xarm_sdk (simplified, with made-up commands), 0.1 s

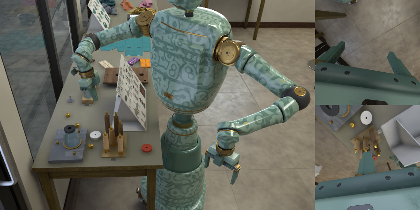R 418 -228 267, -9 19 -98, -91 -41 0, 0. L 330 421 174, 0 0 -100, 0 100 0, 110. Base. Camera 1098 742 1051, -62 -53 -58, -66 75 3
right.set_servo_cartesian([418.3, -227.8, 267.0, 179.9, 11.8, -65.5])
right.set_gripper_position(0)
left.set_servo_cartesian([330.4, 420.6, 173.5, 180.0, 0.0, 180.0])
left.set_gripper_position(850)
base.move(0.0, 0.0, 0.0)

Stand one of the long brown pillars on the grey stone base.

right.set_servo_cartesian([408.4, -222.6, 260.6, 179.9, 11.8, -62.3])
right.set_gripper_position(178)
left.set_servo_cartesian([330.4, 420.6, 173.7, 180.0, 0.0, 180.0])
base.move(0.1, 0.0, 0.0)
